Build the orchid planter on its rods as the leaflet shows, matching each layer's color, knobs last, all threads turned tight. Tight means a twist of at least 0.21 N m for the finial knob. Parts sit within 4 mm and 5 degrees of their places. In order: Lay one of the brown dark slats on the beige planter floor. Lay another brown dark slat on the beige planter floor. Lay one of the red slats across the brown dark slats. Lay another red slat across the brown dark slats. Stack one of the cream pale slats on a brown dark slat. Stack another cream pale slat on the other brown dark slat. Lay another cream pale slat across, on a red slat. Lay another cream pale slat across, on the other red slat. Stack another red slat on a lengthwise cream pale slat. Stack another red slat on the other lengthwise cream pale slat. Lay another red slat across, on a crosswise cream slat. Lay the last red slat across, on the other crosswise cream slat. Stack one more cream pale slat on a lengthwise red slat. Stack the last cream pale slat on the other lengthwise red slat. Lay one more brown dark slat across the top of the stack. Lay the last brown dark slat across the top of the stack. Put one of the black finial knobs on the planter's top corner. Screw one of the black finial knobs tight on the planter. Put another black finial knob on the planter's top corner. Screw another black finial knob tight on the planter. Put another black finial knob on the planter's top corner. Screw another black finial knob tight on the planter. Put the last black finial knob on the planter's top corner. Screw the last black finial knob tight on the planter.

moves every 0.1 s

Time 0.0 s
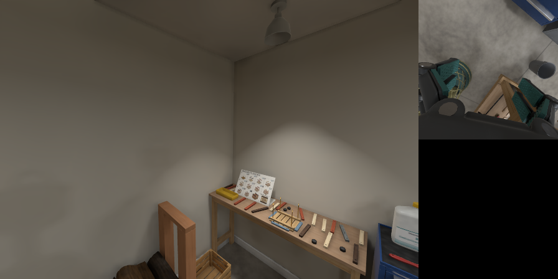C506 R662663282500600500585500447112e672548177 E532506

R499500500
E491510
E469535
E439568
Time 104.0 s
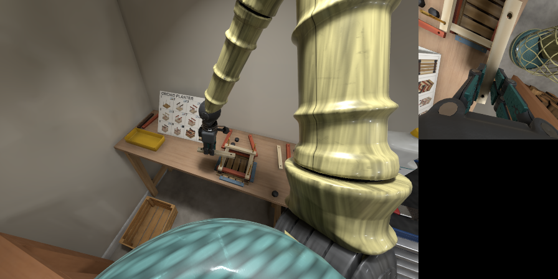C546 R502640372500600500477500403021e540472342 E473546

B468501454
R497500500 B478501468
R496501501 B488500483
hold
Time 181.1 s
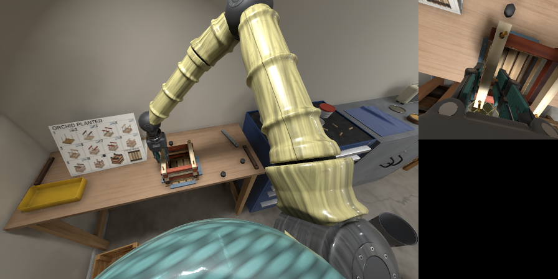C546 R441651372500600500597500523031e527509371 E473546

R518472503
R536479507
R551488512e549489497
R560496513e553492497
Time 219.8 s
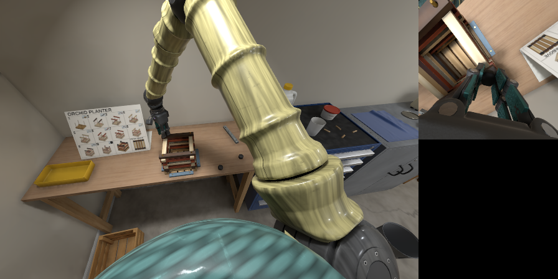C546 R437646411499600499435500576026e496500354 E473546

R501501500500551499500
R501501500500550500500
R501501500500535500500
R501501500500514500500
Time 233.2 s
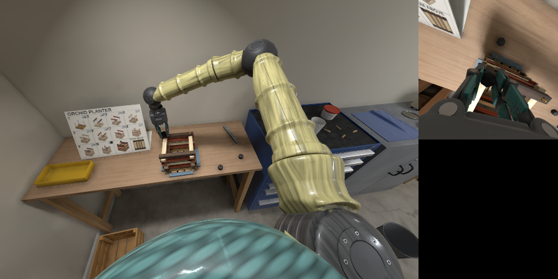C546 R437647412500600500599500517026e544541386 E473546

R500501499500551500500
R500501499500551500500
R499501499500552500500
R499501499500552500500
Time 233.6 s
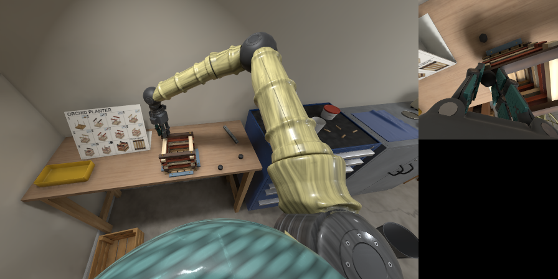C546 R437647411500600500582500443026e541536384 E473546

R499501499500553500500
R499501499500554500500e488483494
R499501499500554499500
R499501499500554499500
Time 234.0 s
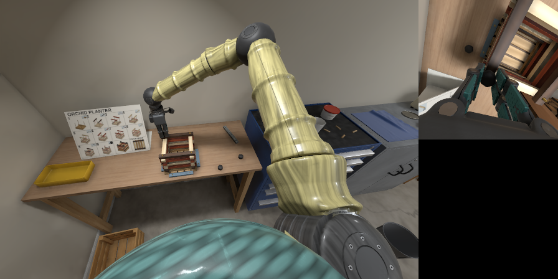C546 R437647411500600500526500403026e536530382 E473546

R499501499500554500500
R499501499501553500500
R499501499501554499500e482482490
R499501499500555499500
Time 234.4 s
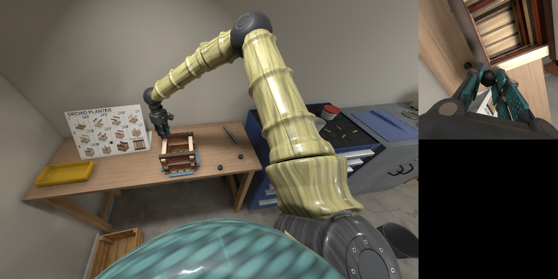C546 R437647411500600500440500420026e531523379 E473546

R499501499500555499500e479480487
R500501499501556499500
R500501499501557499500
R500501499500556499500
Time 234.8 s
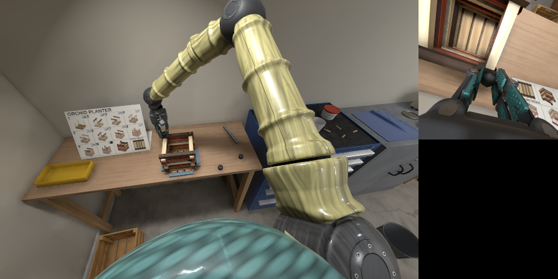C546 R437647411499600500402499482026e523514373 E473546

R500501499500556499500e473481483
R500501499500557499500
R500501499500557499500
R501501499500557499500
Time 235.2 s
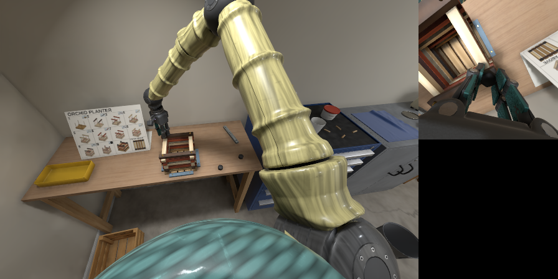C546 R436647411499600500428499570026e512507366 E473546

R501501499500557499500e466485477
R501501499500556499500
R501501499500540499500
R501501499500517499500
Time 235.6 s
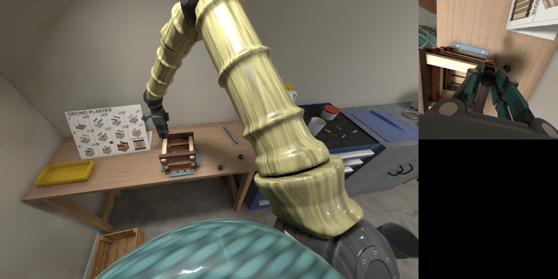C546 R436647411499600500495500600026e501502358 E473546

hold
hold
R500500500500500500500
hold
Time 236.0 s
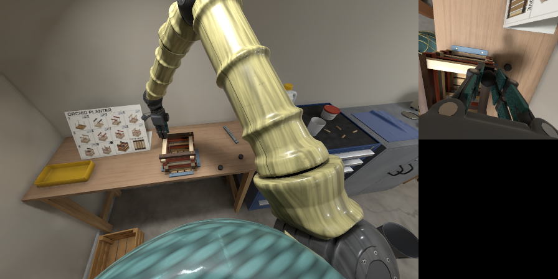C546 R436647410499600500500500600026e500502357 E473546

hold
hold
R500500499500475499513
R501501499500452499500
R501501499499443500500
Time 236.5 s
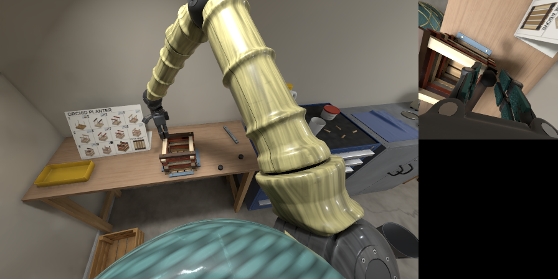C546 R437648410500600500456500590039e505504361 E473546

R500501500499443500500e529515521
R499500500500442500500
R499500499500443500500
R499499499500443500500e526518517
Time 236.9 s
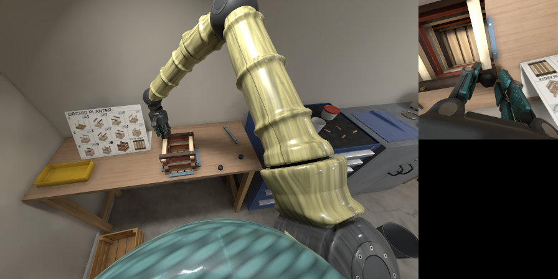C546 R437648411500600500403500524039e518511370 E473546

R500500500499444500500
R500500500499444500500e523519515
R500500500499444500500
R499500500500444500500
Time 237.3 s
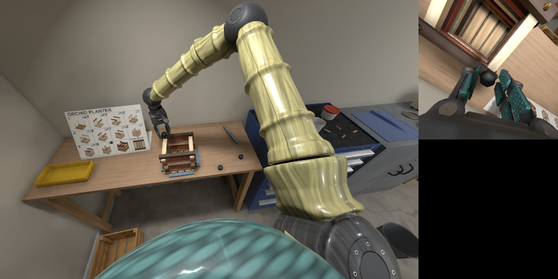C546 R437647411501600500417500444039e527519376 E473546

R500500500500446501500e517517510
R500500499499446501500
R500500499500446500500
R499500500500446500500
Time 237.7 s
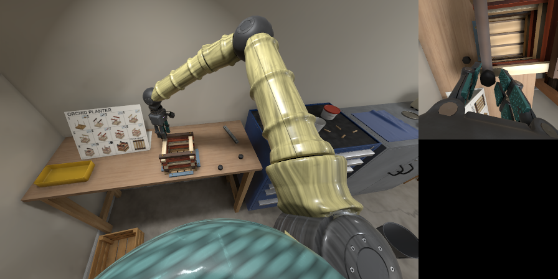C546 R437647411500600500484500401040e534527380 E473546

R499500500500446500500
R500500500500446500500e510514506
R500500500500447500500
R500500500500447500500
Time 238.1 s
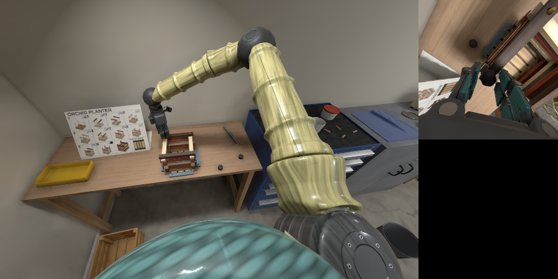C546 R437647411500600500553500415039e539534383 E473546

R500500500500448500500
R500500500500448500500
R500500500500448500500
R500500500500448500500
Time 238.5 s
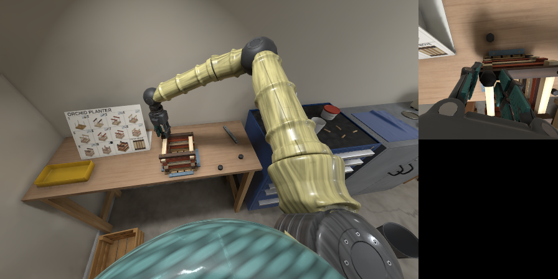C546 R437647411500600500599500487039e543540385 E473546

R499500500500449500500
R500500500500449500500
R499499500500449500500e503508502
R500500500500449500460
